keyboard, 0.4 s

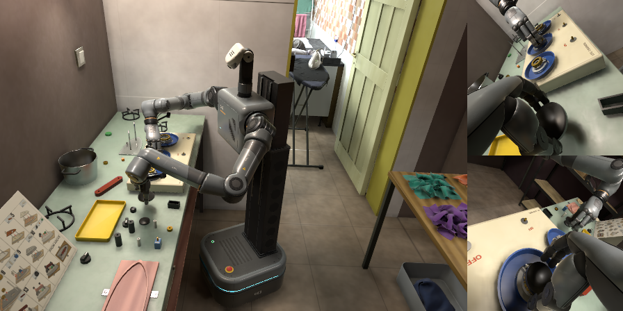R -345 849 1482, -1 100 -2, 23 -1 -97, 59, tips 16 5 123, 27 81 125, 6 80 125, -13 42 58. L -329 869 1157, 1 100 2, 29 2 -96, 60, tips 16 -6 123, 27 -83 125, 6 -82 124, -14 -43 57. Base. Camera 1762, 2 50 87, 100 -4 0

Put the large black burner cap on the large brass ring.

R> r8 z3 thumb 0 3 0 ring 0 -1 5 L> r7 w3 x15
